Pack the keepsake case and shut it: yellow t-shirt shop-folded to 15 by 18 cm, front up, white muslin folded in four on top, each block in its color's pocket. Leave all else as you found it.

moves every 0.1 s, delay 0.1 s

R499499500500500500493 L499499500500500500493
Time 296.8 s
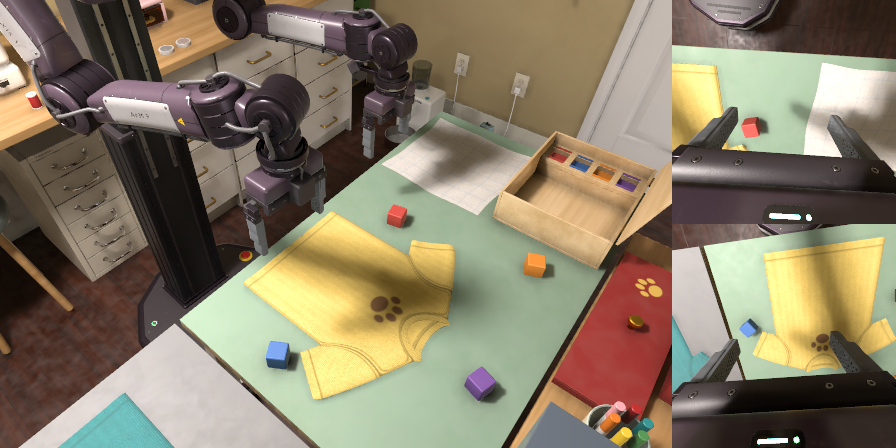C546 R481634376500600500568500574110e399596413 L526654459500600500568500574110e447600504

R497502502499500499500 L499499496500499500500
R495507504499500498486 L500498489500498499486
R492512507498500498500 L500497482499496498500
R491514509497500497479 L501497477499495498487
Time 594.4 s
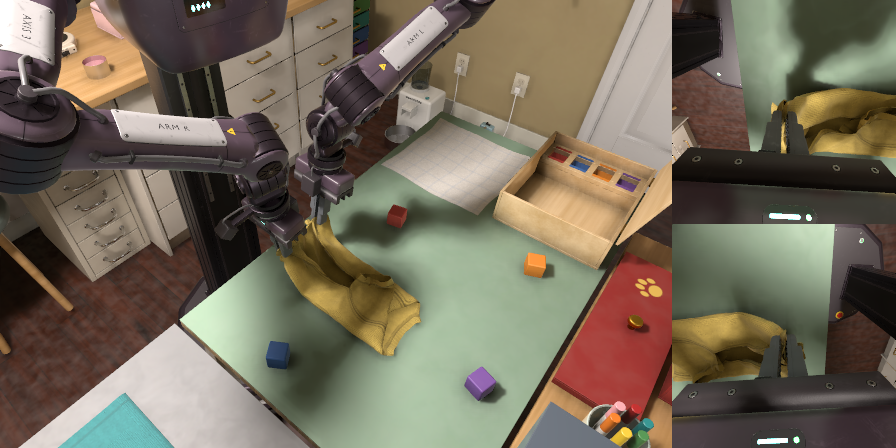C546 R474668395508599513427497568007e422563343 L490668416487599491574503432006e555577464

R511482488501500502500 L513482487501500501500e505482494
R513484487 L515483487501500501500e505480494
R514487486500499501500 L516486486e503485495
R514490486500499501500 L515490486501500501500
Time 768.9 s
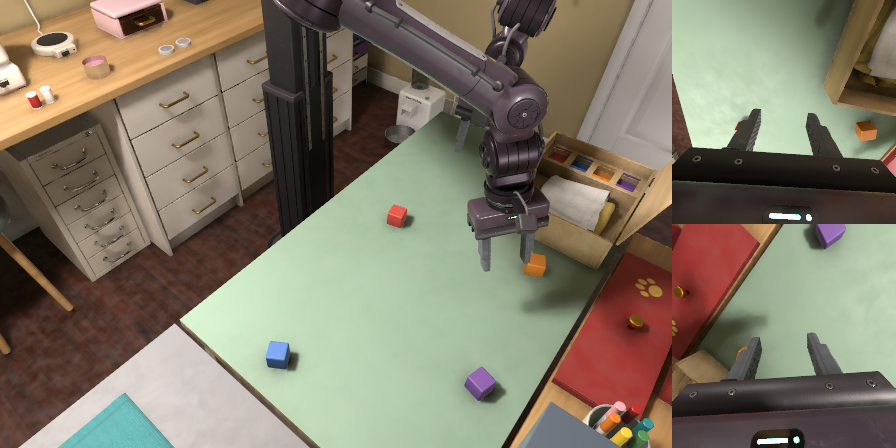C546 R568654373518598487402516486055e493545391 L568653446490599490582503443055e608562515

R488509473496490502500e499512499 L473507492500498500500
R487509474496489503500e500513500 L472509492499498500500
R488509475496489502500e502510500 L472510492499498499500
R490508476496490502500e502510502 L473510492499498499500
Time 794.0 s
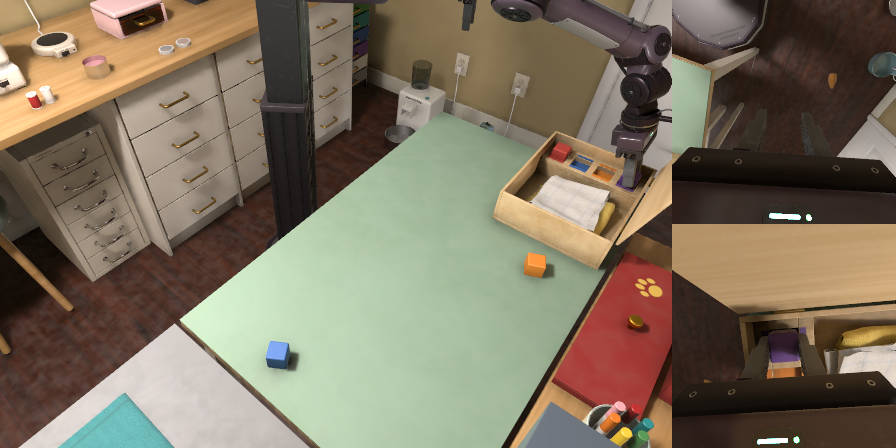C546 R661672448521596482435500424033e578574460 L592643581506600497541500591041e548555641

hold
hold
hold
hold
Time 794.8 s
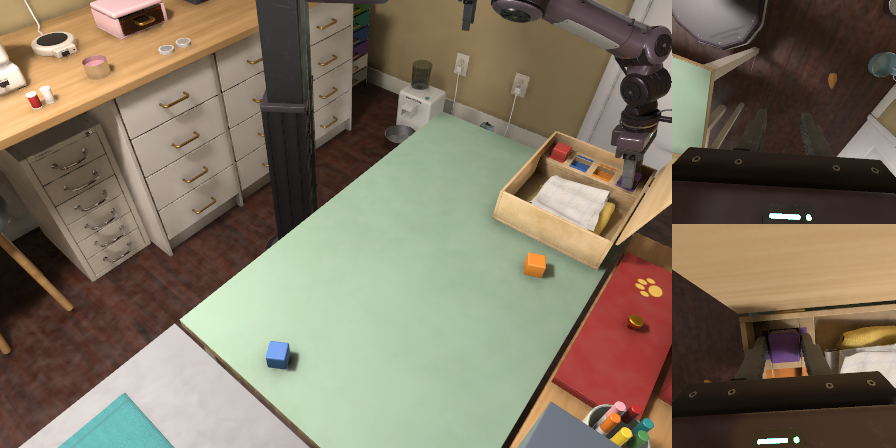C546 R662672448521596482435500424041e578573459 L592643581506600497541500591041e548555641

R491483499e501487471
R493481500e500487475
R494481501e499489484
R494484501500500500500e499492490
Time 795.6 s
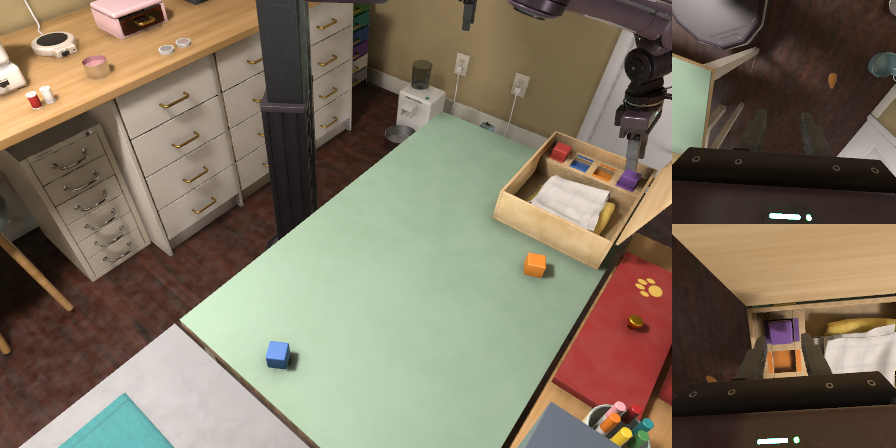C546 R658660448521596482435500424041e578564440 L592643581506600497541500591041e548554642

R477494485501497501503
R472494481501497501500
R469495479501496501500
R467495476500495501500
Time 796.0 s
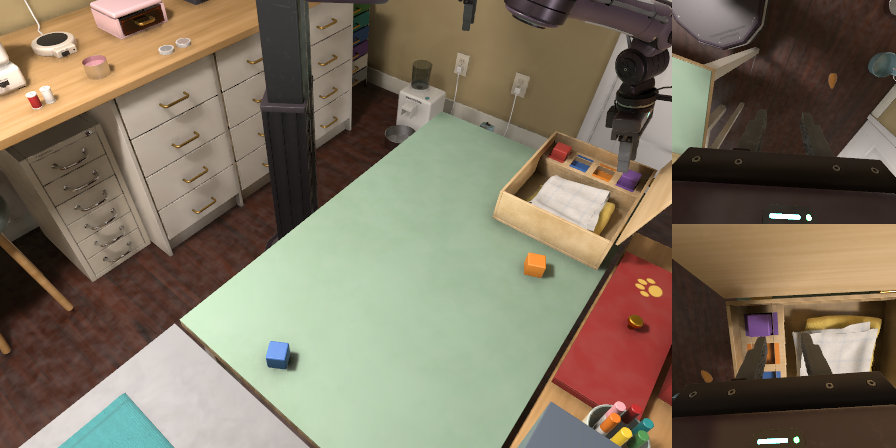C546 R649657443521596484438500422041e572562425 L592643580506600497541500591041e548554641

R466496474500495501504
R466497474501495501500
R467498475501495501500
R469498476501495501500
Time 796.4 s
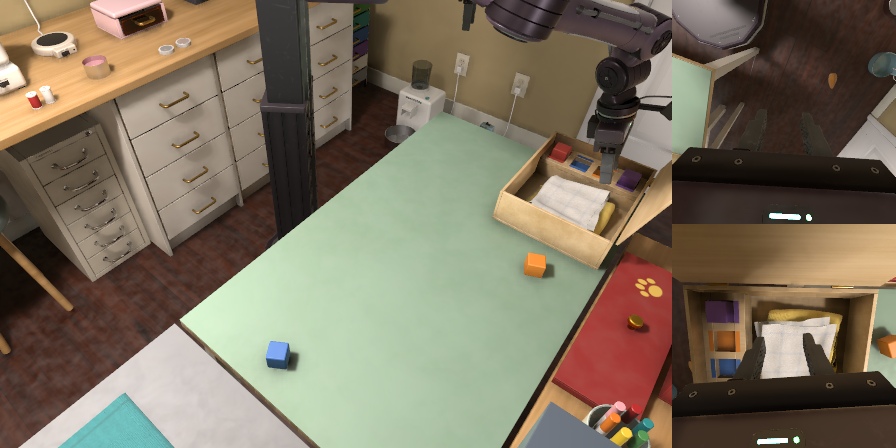C546 R635656432521597486444500417045e560559409 L592643580506600497541500591041e548554641

R471499478501495501500
R473500479501495501500
R474501479500495501503
R473502478500494501500
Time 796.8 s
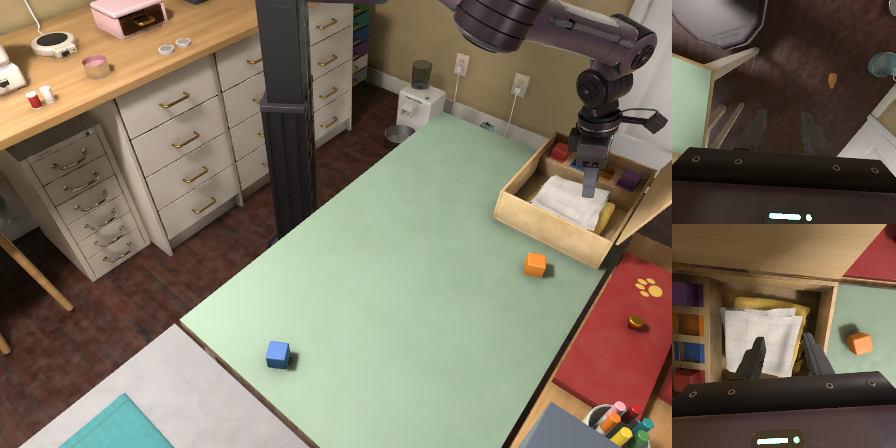C546 R622655422521597488451500413045e548557398 L592643580506600497541500591041e548555641

R472504478501494501500
R472505478501494501500
R473506478500493501500
R475507479500493501500
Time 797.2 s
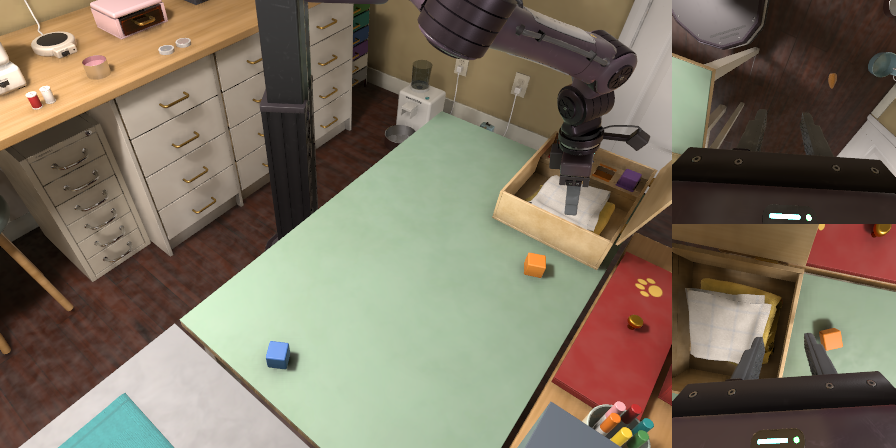C546 R611657413521597491459500409048e535555392 L592643580506600497541500591041e548555641

R476507481501494501500
R478508483501495501500
R482509485500496500503
R486509488500497500500
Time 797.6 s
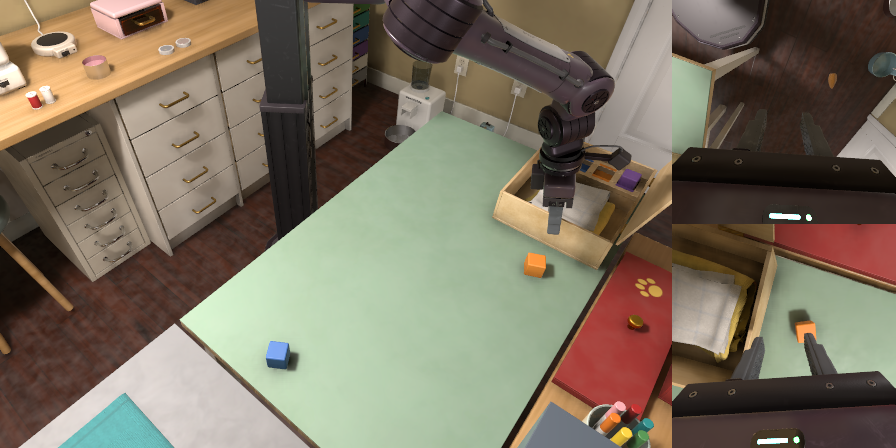C546 R600661404520598494468500405048e525554388 L592643580506600497541500591041e549555641

R490509492
R494510494500499500500
R496512496
R497515497e509501502
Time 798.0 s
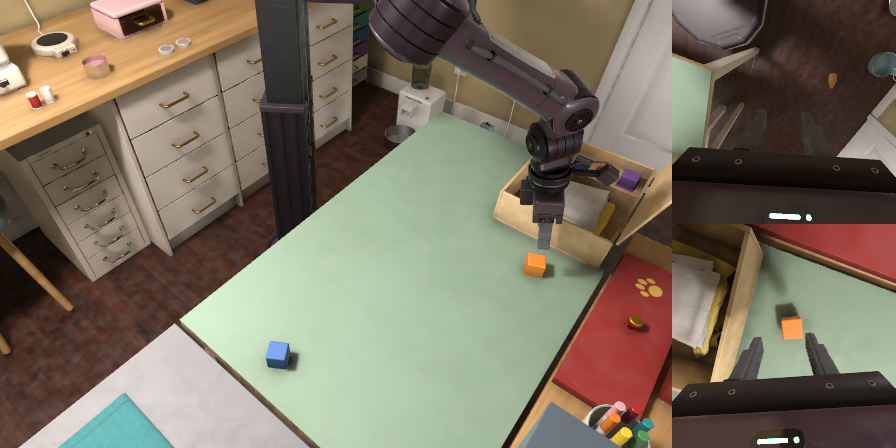C546 R596665400520598494471500404051e522555388 L592643580506600497541500591041e549555641

R499517496e512502503
R501517496e512508504
R499517496
R500515498
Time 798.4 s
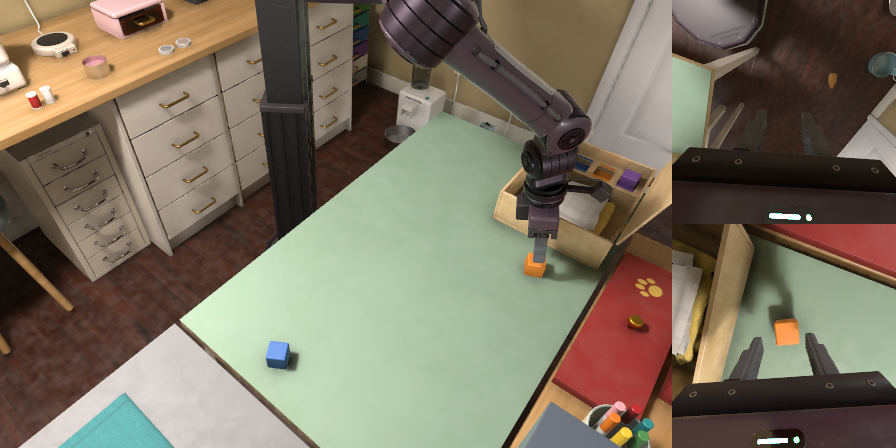C546 R596673398520598494471500404051e525556389 L592643580506600497541500591041e549555641

R500513498
R501510499
R500508499500500500497
R501506500
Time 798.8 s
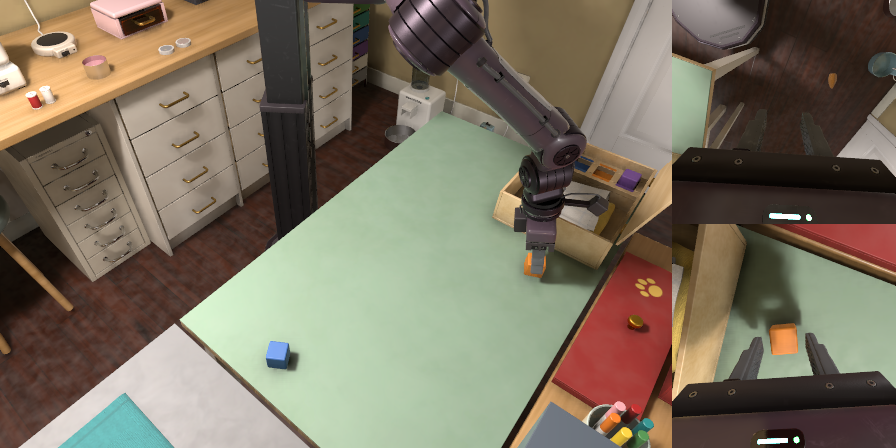C546 R596679397520598494471500404051e528559390 L592643580506600497541500591041e549555641

R501505500
R500504501
R499503501
hold
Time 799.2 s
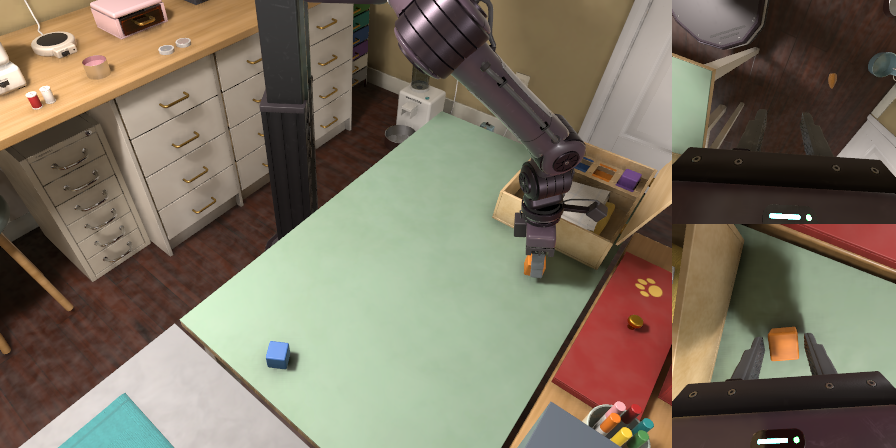C546 R597682397520598495471500404048e530561391 L592643580506600497541500591041e549555641

R499499500
R499499500499500500460
R500499500500500500460
R500499501500500500460
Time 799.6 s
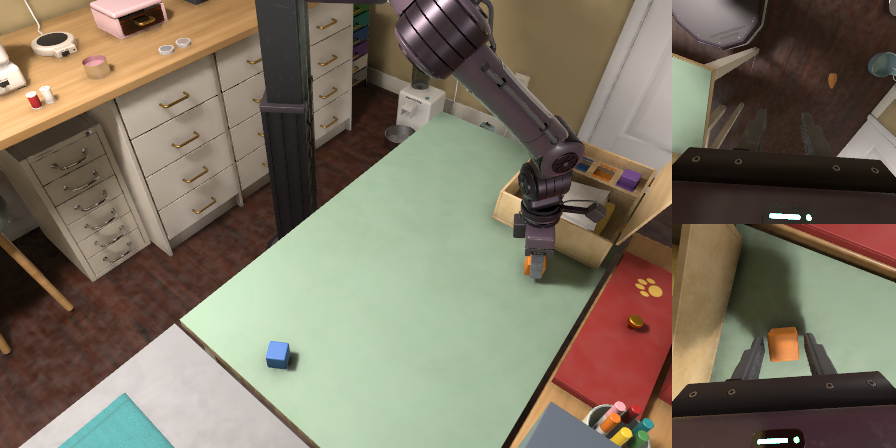C546 R597682397520598494471500404048e530561391 L592643580506600497541500591041e549555641

R499499501500500500460
R499499501500500500466
hold
hold
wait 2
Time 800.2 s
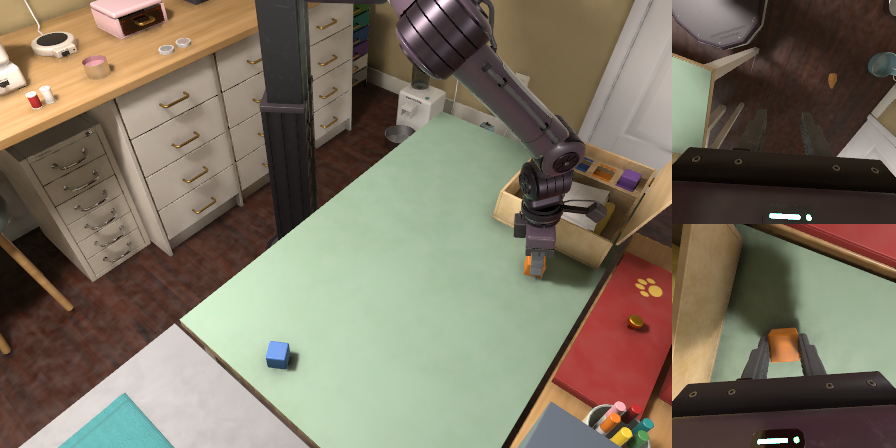C546 R597682397520598494471500404033e530561391 L592643580506600497541500591041e549555641

hold
hold
hold
R499499502
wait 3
R499495500
R499491501
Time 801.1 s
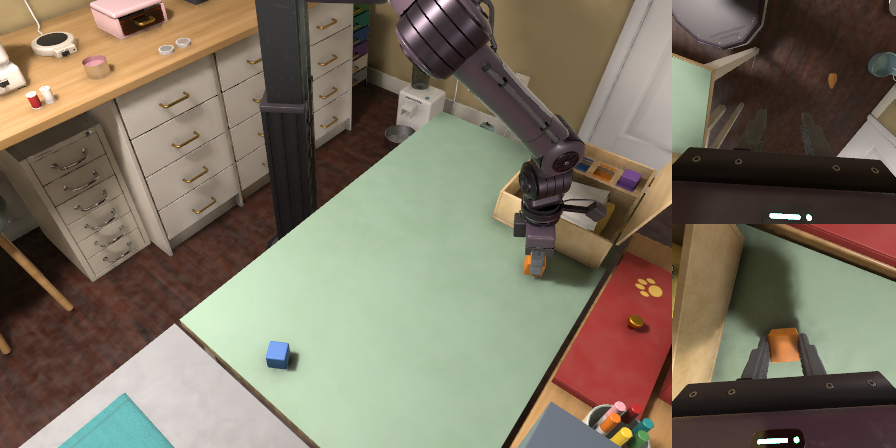C546 R597682397520598494471500404033e530561391 L592643580506600497541500591041e549555641

R498488501
R498486501
R499483501
R498482502
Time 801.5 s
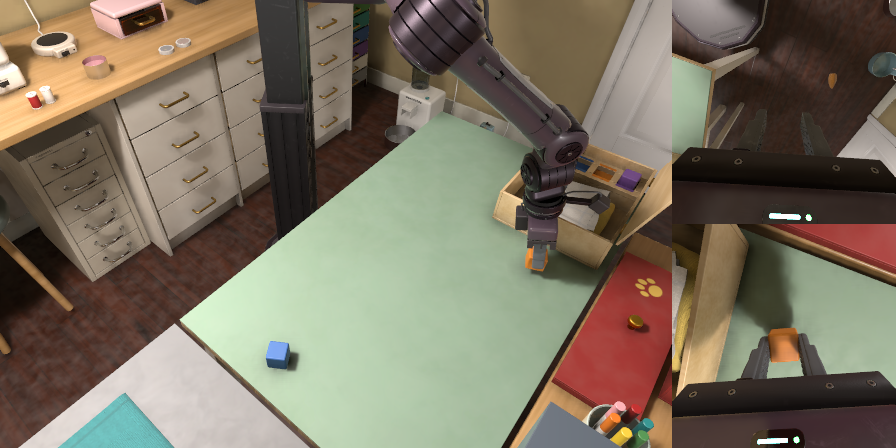C546 R597677397520598494471500404033e528559390 L592643580506600497541500591041e549555641

R498482501
R499483501
R501483504500501500500
R504482507500502500500
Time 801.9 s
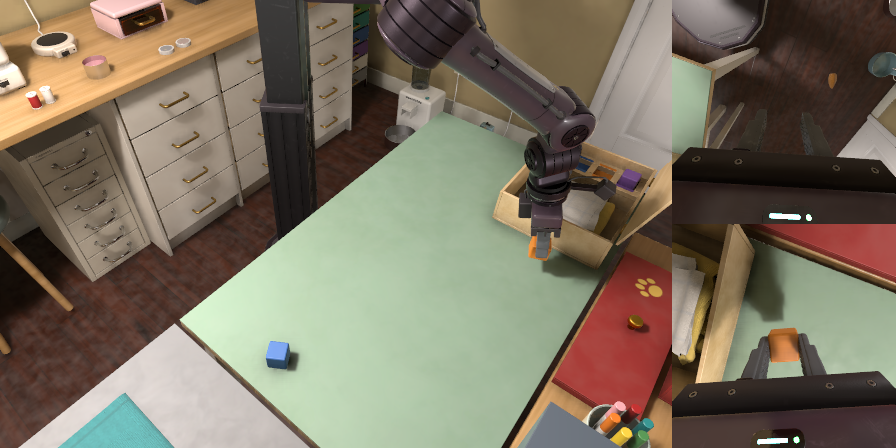C546 R596669398520598494471500404033e524556388 L592643580506600497541500591041e549555641

R508480512500503500500
R512480516500505500500
R516481520500506500500
R517484522500506500500
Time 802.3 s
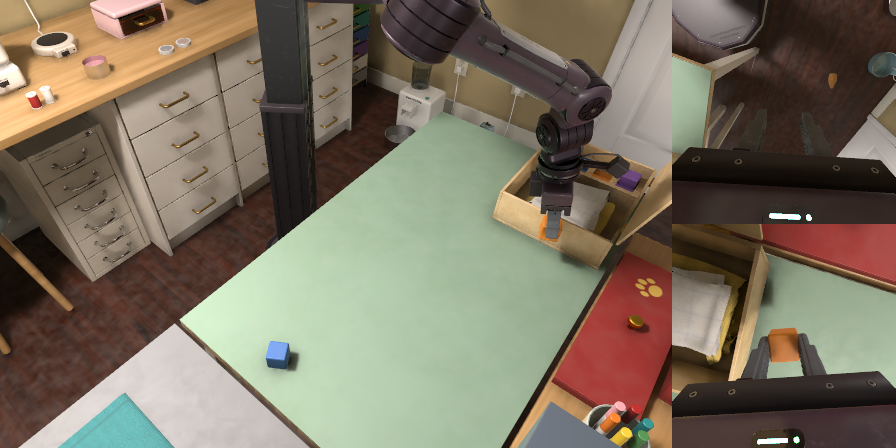C546 R601661403520598493465500406033e525555388 L592643580506600497541500591041e549555641

R518487522500506500500e525498508
R518492522500506500500
R519495523500505500500
R520498525500505500500
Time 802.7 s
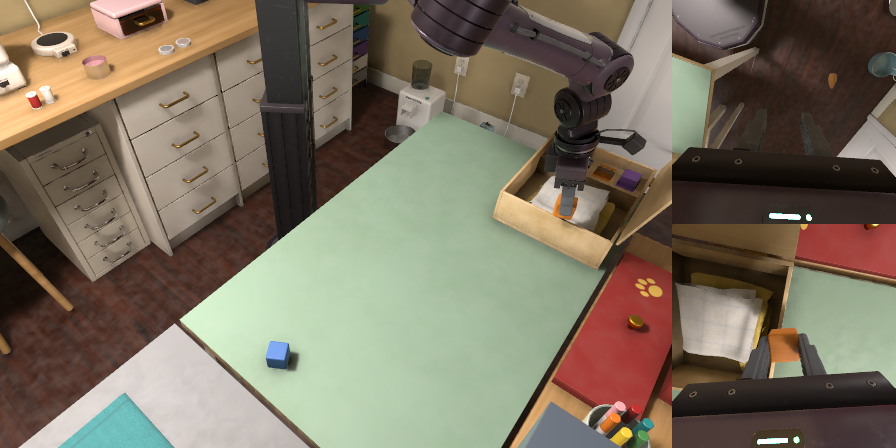C546 R610657413519598491457500410033e534554391 L592643580506600497541500591041e549555641

R523499527500506500500
R525500529499506500500
R528500532499507500500
R529499533500507500500
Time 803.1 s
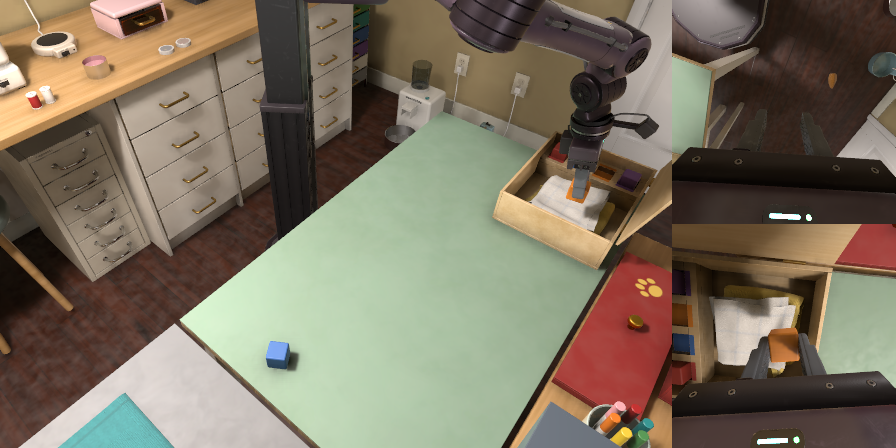C546 R620657425517598489449500414033e547556398 L592643580506600497541500591041e548555641

R529499533500506500500
R528500533500506499500
R527500532500506499500
R525500529500505500500
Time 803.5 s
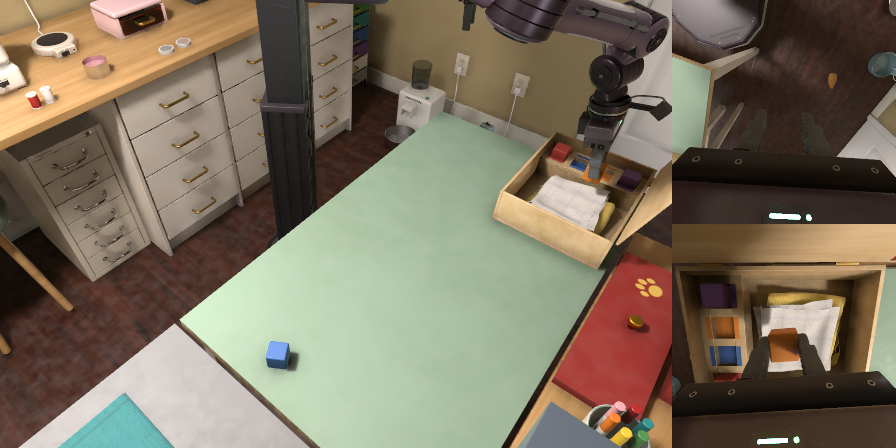C546 R634657439517598488440500420033e562560411 L592643580506600497541500591041e548555641

R523500526500504500500
R520500522500504499500
R515500517
R511500513500501499500
